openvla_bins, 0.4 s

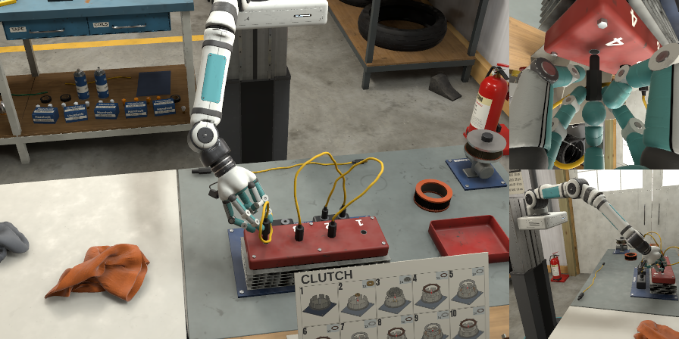R 16 127 1454, 57 82 6, 81 -55 -23, 30, tips 0 -31 147, 26 -8 108, 10 14 152, 12 -17 93, -16 -6 153. Base. Camera 1164, 0 -79 -61

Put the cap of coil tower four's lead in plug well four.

130 135 130 128 128 128 24 128 128 128 128 128 128 128 128 128 128 128 128 128 128 128 128 128 128
